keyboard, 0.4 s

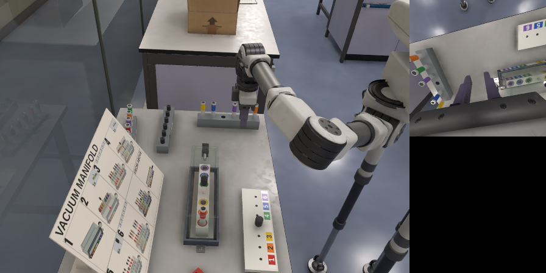R 145 657 883, -1 100 0, -3 0 -100, 28. Base. Camera 827, 2 64 77, 100 -3 0

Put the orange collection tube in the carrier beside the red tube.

> d35 f7 w89
